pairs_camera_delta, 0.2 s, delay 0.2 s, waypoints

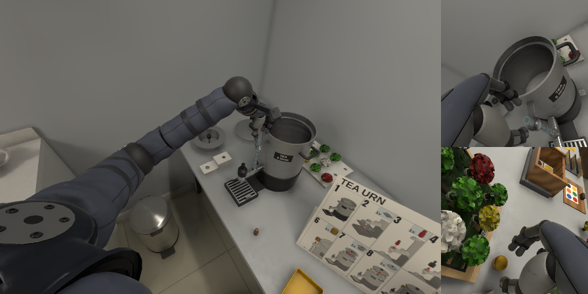R 623 501 444, 6 54 84, 32 78 -53, 41, tips 15 19 124, 23 75 126, 6 74 126, -10 40 66, -22 39 60. L 135 -47 664, 4 69 73, -71 53 -46, 33, tips 15 -23 125, 24 -71 126, 6 -71 125, -10 -40 66, -22 -39 59. Base. Camera 763, 0 -70 -71

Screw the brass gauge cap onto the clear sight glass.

R: position x=+5 y=+25 z=+15 rotation rx=+0.0 ry=+2.4 rz=+2.5 thumb thumb_x=+0 thumb_y=+0 thumb_z=+0 ring ring_x=+0 ring_y=+0 ring_z=+0 little little_x=+0 little_y=+0 little_z=+0 | L: position x=+0 y=+0 z=+0 rotation rx=-0.4 ry=-0.5 rz=+0.5 grip=+1 thumb thumb_x=-1 thumb_y=+0 thumb_z=+0 index index_x=+0 index_y=-1 index_z=+0 middle middle_x=+0 middle_y=+0 middle_z=+0 ring ring_x=+0 ring_y=+0 ring_z=+0 little little_x=+1 little_y=+0 little_z=-2 | base forward=+0 left=+0 turn_left=+0.0
